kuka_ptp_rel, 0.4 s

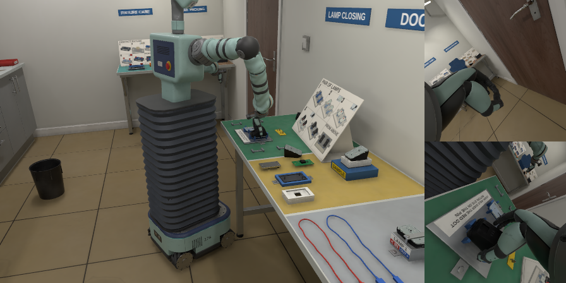R joints -36 102 -23 118 -7 18 31, 200 -412 43, 13 -6 -99, 41 91 0, 66, tips 13 0 104, 18 78 106, 3 78 105. L joints 27 48 -35 109 33 -106 128, 515 320 118, 33 5 -94, -64 -72 -27, 0, tips 14 -33 90, 16 -42 91, 6 -37 57. Torso joints 308. Base. Camera -877 -1592 652, 52 77 -38, 82 -57 -4

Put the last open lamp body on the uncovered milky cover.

R: PTP_REL {A1 -29.88, A2 -0.59, A3 32.62, A4 1.41, A5 -8.54, A6 2.17, A7 8.33}
R: GRIP(64.6)
L: PTP_REL {A1 -0.08, A2 -0.02, A3 0.02, A4 0.18, A5 -0.02, A6 -0.17, A7 0.08}
